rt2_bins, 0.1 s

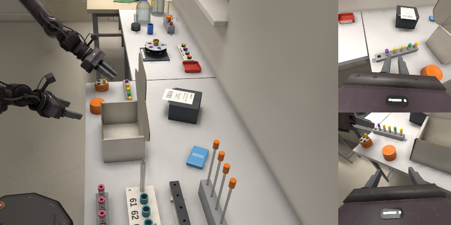R 314 94 62, 68 40 -62, 50 -86 0, 78. L 465 289 80, 75 -32 -58, -39 -92 0, 19. Base. Camera 427 -865 776, 19 77 -60, 98 -19 7

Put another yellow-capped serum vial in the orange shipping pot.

0 128 128 128 128 128 128 74 134 124 128 130 127 144 210 128 128 128
